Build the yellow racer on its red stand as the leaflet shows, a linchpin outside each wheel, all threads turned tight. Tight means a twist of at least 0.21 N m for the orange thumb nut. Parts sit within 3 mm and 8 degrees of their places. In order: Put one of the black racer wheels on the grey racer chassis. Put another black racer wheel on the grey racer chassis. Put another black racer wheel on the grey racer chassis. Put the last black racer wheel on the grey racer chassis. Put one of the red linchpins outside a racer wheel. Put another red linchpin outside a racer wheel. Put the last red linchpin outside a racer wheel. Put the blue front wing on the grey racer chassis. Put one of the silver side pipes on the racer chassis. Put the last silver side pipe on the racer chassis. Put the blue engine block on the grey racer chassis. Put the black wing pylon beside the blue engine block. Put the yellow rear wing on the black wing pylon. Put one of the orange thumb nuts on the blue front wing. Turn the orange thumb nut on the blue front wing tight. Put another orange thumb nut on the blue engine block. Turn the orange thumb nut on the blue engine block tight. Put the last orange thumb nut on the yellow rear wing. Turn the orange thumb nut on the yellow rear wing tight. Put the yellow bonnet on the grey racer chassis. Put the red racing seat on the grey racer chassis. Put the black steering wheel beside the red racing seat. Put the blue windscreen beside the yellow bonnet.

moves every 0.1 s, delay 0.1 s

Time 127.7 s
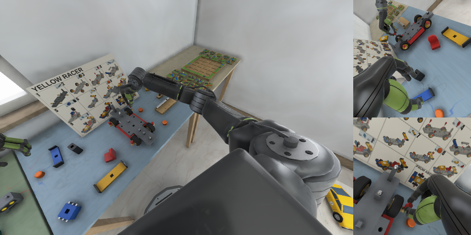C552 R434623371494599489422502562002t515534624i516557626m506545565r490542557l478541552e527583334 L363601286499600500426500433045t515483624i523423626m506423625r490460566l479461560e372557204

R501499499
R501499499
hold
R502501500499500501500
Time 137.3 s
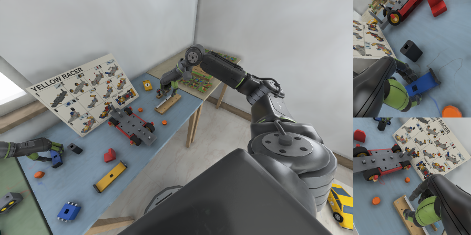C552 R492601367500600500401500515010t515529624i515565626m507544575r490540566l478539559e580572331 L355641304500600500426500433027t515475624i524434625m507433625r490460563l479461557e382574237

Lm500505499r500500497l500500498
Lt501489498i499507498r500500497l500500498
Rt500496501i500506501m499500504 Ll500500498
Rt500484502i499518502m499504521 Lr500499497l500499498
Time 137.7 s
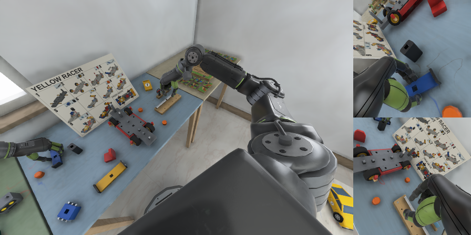C552 R492601367500600500401500515011t515529624i515565626m507544575r490540566l478539559e580572331 L355641304500600500426500433028t515476624i524434626m507433625r490460559l479460554e382574237

Rt500470501i505531500m498526542 Ll500499498
Rt500466498i508532497m498553543
Rt500475497i507522497m499551527
Rt500487497i505510498m503535507 Lt502488498m499504499r500499499l500499499
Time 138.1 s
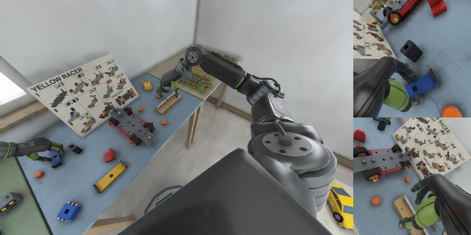C552 R492601367500600500401500515080t515496625i521600626m504582624r490540566l478539559e580572331 L355641304500600500426500433028t515476624i523434625m507433625r490459557l478459551e382574237

Rm502516499
hold
Rt500501500m501501499 L501496499t502490498i500505499r499498500
Rt500506502i500498501m500497501r500500499 L501483499t501492498i500504499m500502499r499499500
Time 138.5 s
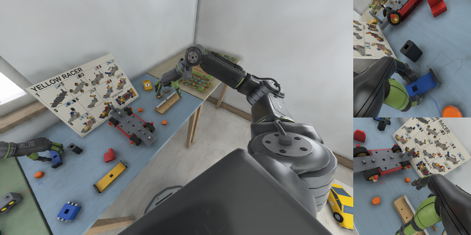C552 R492601367500600500401500515096t515488623i524606624m506606625r490540566l478539559e580572331 L355641304500600500426500433028t515476625i523434625m506433625r490458556l478458551e382574237

Ri500496501m500495500r500500501 L502470500501499500500t501494499r500500501l501501501e489484486
Rt500504501i500495501m500495500 L511470501501495500500t499503501i500496501m501497501r500502507l501502506
Rt500504501i500501500m501500500r500501500 L522475503500490500500i500495501
Rt500502500i500503499m500497500r500500499 L529478504500487500500m500498501l500501504
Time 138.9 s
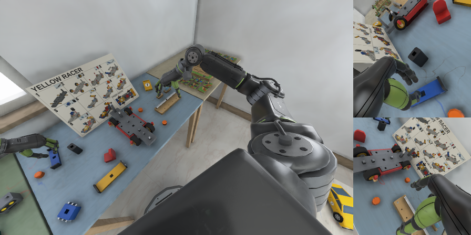C552 R492601367500600500401500515090t515494625i524598627m506601625r490540566l478539559e580572331 L358631304500600500430500429022t516472624i524435625m506434625r490459560l479460554e376568225

Rt500503500i500501499m500496500 L537482506500483500500r500500502
Ri500500499 L546487507500480499500r500500502l500500502
Rt500503500i500495499m500495500r500500501 L551490508500478499500r500500502
Rt500503499 L551491508500478499500r500500502e497487490
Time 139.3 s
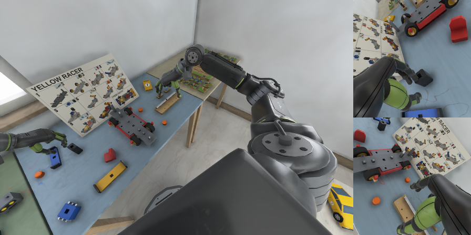C552 R492601367500600500401500515084t515498625i523596627m506597625r490540566l478539559e580572332 L375624307500600498451499413026t515473624i523433626m506433625r490459564l478460558e373564214

Rt500499500i500502499m500499500 L550492508500478499500l500500501
Rt500505500m500496500r500500498l501500499 L551493507500478499500r500501501e500497505
Rt500504500i500498499m500496500r500500499l501500500 L552494507500478499500e503512512
Rt500503499i500493499m500495500 L552494508500478499500e506522519
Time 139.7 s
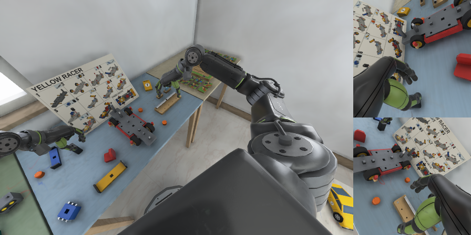C552 R492601367500600500401500515079t515501625i523597626m506593625r490540565l479539559e580572332 L398621310500600498483498402026t515473624i523433626m506433625r490460566l478460559e373563215

Rt500502499i500491499m500495500r500500501l500500501 L555493509500475500500l501501501e510521533
Rt500504500i500496500m500495500 L561492510499472500500
Rt500506500i500495500m500495500 L565491511500470500500
Rt500503500i500499500m500499500 L567491511500469500500
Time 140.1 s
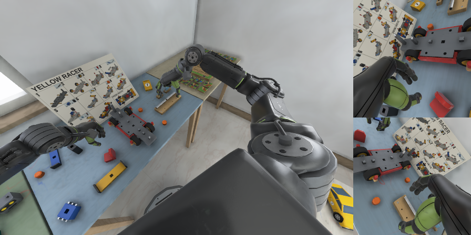C552 R491601367500600501401500515067t515506624i523588625m506586625r490540566l479539559e580572332 L423618314502600497522497402026t515473624i523433626m506433625r490460566l479461560e380572235

Rt500507500i500496500m500498500r500500498l500500498 L567492511499469500500e547512574
Rt500505500i500495500m500495500r500500499l500499500 L566493510499471500500e558508571
Rt500505500r500500501l500500501 L562495508499473501500e560498562
Rt500504500i500495500m500495500r500500501 L556498507499475500500e558486552
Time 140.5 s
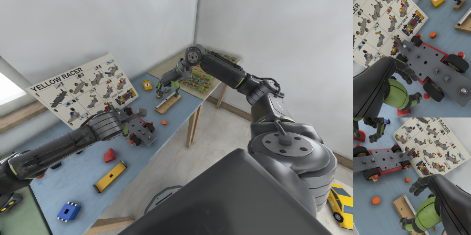C552 R491601367500600500401500515055t515512624i523582625m506582625r490540565l479539559e579572331 L452616318503600498562497422026t515473624i523433626m506433625r490460566l479461560e403575264

Rt500504500i500495500m500495500 L540507505500481500500e543483535
Rt500504500i500495500m500495500 L523517502500489500500e528487520
Rt500504500i500495500m500496500 L509514500500495500500e513493509
Rt500499500i501500500m500499500
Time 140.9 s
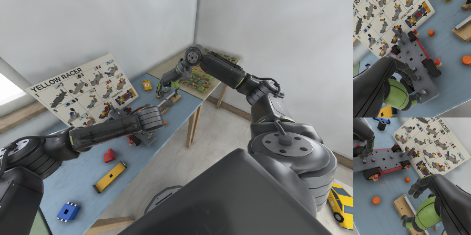C552 R491601366500600500401500515044t515517624i523576625m506576625r490540566l478539560e579572331 L467620320503600498579497439026t515473624i523433626m506433625r490460566l479461560e416570275

Rt500504500i500498500m500497500r500500499l501500499
Rt500501500i500499500m500499500r500500499 L500499499
Rt500505499i500496499m500497499r500500499l500500499
Rt500501500i500499500m500501500r500500501l500500501
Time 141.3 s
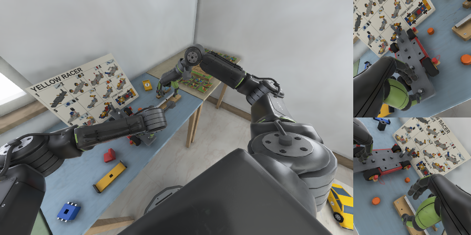C552 R491601366500600500401500515039t515519624i523574625m506573625r490540565l479539559e579572331 L467621321503600498580497440026t515473624i523433626m506433625r490460566l479461560e416569275

Rm500501500r500500501l500500501
R499498498 L499499498
hold
hold
hold
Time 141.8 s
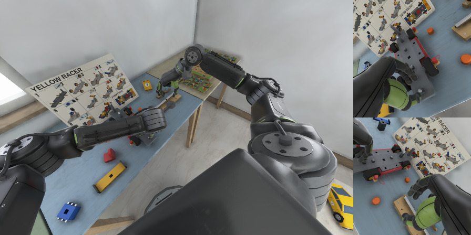C552 R491601366500600500401500515039t515520624i524573625m506574625r490540566l479539560e579572331 L467621320503600498580497440026t515473624i523433626m506433625r490460566l479461560e416570275

L492490498500503500500e490486498
L482482496500508500500t500502500i500498500m500499500e477474493
L464486493500515500500e459475479
L449495491500522500500t500502500i500498500m500498500
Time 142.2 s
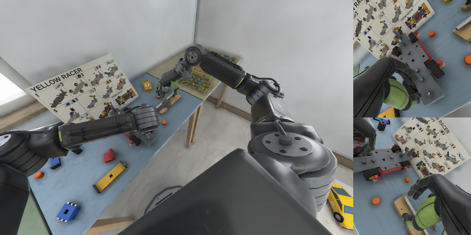C552 R491601366500600500401500515039t515520624i524573625m506574625r490540566l479539560e579572331 L458616319502600498571497430028t515475624i524432626m506432625r490460566l479461560e405561270

L440500489501526499500
L437502488501528499500t500502500i500498500m500498500
L437503488501529500500m500498500e453491432
L437503488501528500500t500503500i500498500m500498500e463490431
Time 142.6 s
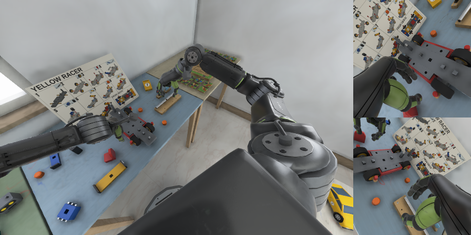C552 R491601366500600500401500515039t515520624i524573625m506574625r490540566l479539560e580572331 L432618315502600498536497407032t515477624i524429626m506430625r490460566l479461560e381557243

L438503488501528500500t500502500m500498500e474489437
L440504489500527500500t500502500i500498500m500498500
L446504490501524500500e490489461
L452502491501521500500t500501500
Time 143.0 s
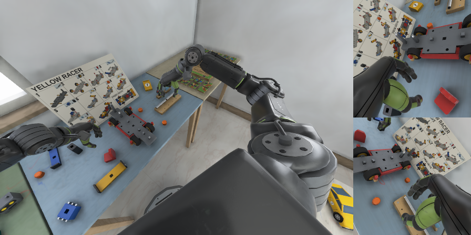C552 R491601367500600501401500515039t515520624i524573625m506574625r490540566l479539560e580572332 L407620311502600497497498400037t515479624i524427626m506427626r490460566l479461560e373553220

L456501492501520500500t500502500i500498500m500498500
L457502492501520500500
L457503492501520501500e500515491
L456503491500521501500t500502500i500499500m500499500e501523496
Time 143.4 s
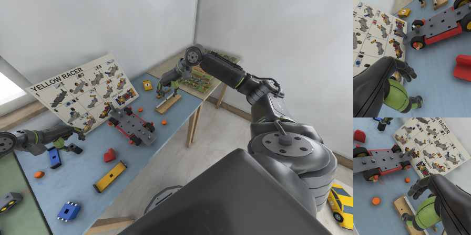C552 R491602367500600500401500515039t515520624i524573625m506574625r490540566l479539560e580573331 L387622308501600499468499405040t515480624i524426626m506425626r490460566l479461560e372556213

L450505490500523500500e503526505
L447506489500525500500t500502500i500498500m500498500
L453503490501523500500
L460505492500520500500
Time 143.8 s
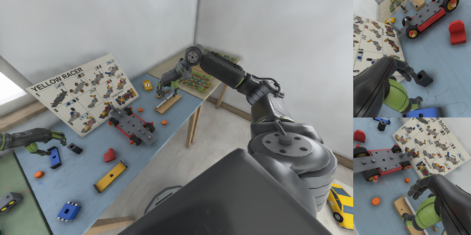C552 R491601367500600501401500515039t515520624i524573625m506574625r490540566l479539560e580572332 L365623304502600499437501422044t515482624i524424626m506424626r490460566l479461560e374564219

L467508493500516501500
L476514494500512501500
L486513496500507501500
L495506498
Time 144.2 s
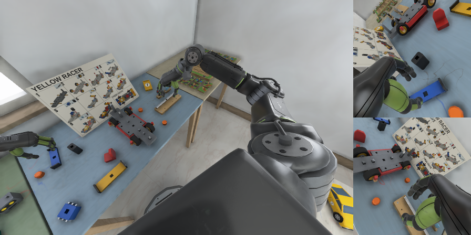C552 R491601366500600501401500515039t515520624i524573625m506574625r490540566l479539560e580572331 L354628302502600500424502435044t515483624i524423626m506423626r490460566l479461560e378567233

hold
hold
L500498499
L500504500
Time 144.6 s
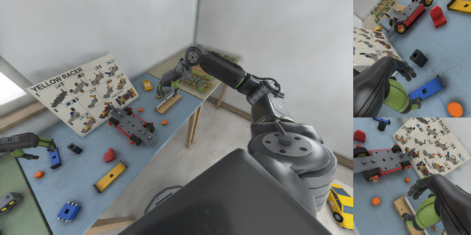C552 R492601366500600501401500515039t515520624i524573625m506574625r490540566l479539560e580572331 L353628302501600500424501436044t515483624i524423626m506423626r490460566l479461560e379567234

L501514500499500501500
L502520500
L501522499
L501520499
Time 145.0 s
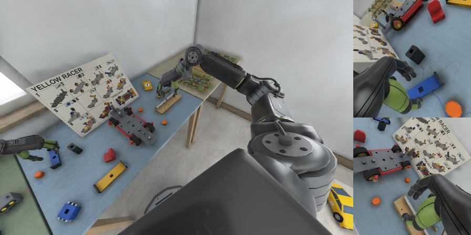C552 R491601366500600500401500515039t515520624i524573625m506574625r490540566l479539560e580572331 L353637303501600499424500435044t515483624i524423626m506423626r490460566l479461560e381571238

L501516499500501501500
L501510499
L501504499500500500500
hold
